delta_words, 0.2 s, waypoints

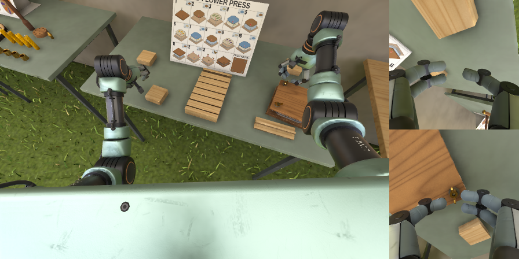R 419 527 512, 0 100 -1, -61 0 79, 21, tips 0 -20 130, 12 18 131, -12 18 131. L -251 527 509, -1 82 58, -80 34 -50, 24, tips 0 22 129, 12 -20 131, -12 -20 130. Base. Camera 613, 0 90 45, 100 0 0

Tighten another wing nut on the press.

R down 10 ccw 7 open 1t500500500i500500500m500500500 L away 1 open 1t500500500i500500500m500500500 B500500500
